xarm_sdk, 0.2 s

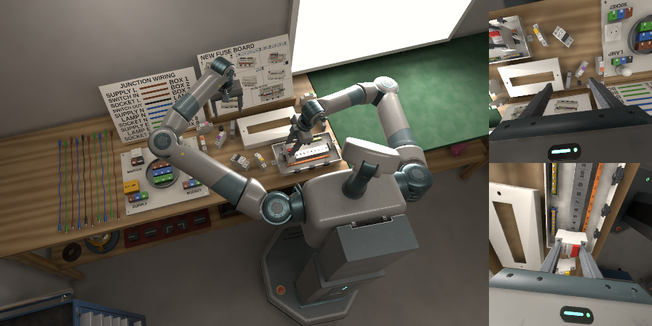R 418 82 99, -2 26 -96, -100 -6 0, 44. L 565 327 237, 0 0 -100, -6 100 0, 92. Base. Camera -301 381 1408, 46 -6 -88, -18 -98 -3
right.set_servo_cartesian([417.8, 82.1, 98.8, 180.0, 15.3, -86.3])
right.set_gripper_position(293)
left.set_servo_cartesian([565.1, 327.0, 237.1, -179.8, -0.2, -176.5])
left.set_gripper_position(614)
base.move(0.0, 0.0, 0.0)

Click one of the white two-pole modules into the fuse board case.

right.set_servo_cartesian([416.1, 82.6, 97.1, 179.9, 15.4, -86.1])
right.set_gripper_position(227)
left.set_servo_cartesian([564.9, 326.9, 237.3, -179.8, -0.2, -176.5])
